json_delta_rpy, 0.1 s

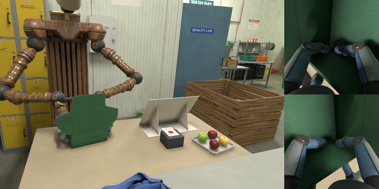R 702 -72 38, 55 19 -82, 66 -70 28, 43, tips 0 -32 176, 28 0 174, 0 30 175, -30 0 175. L 692 149 30, 68 0 -73, -44 -81 -40, 14, tips 0 26 175, 23 4 175, -1 -7 176, -15 2 173. Base. Camera 1842 -153 682, -86 42 -29, 42 91 5

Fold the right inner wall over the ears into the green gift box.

{"right": {"position": {"x": 1.2, "y": -1.9, "z": -0.7}, "rotation": {"roll": 0.1, "pitch": -1.5, "yaw": -0.1}, "grip": 0.17, "thumb": {"thumb_x": 0.0, "thumb_y": 2.5, "thumb_z": -0.3}, "index": {"index_x": -1.5, "index_y": -0.2, "index_z": -0.4}, "middle": {"middle_x": 0.0, "middle_y": -2.7, "middle_z": -0.4}, "ring": {"ring_x": 1.8, "ring_y": 0.8, "ring_z": -0.2}}, "left": {"grip": 0.00}}
